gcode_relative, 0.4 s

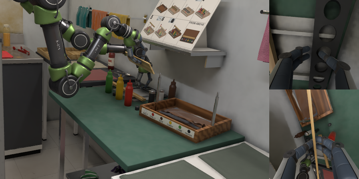R 556 -196 260, 46 -8 -88, -87 15 -47, 0, tips 0 -8 144, 12 9 146, -12 9 146. L 769 59 35, -3 0 -100, 100 2 -3, 23, tips 0 21 146, 12 -20 146, -12 -19 146. Base. Camera -253 -1380 532, 53 80 -28, 84 -53 10

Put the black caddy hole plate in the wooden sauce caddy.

T1 M100 (thumb) 0.0 -1.0 1.0
T1 M100 (middle) 0.0 -1.1 0.0
T2 G91 G1 X0.3 Y-0.4 Z-5.6 A0.0 B0.0 C0.0 S22.9
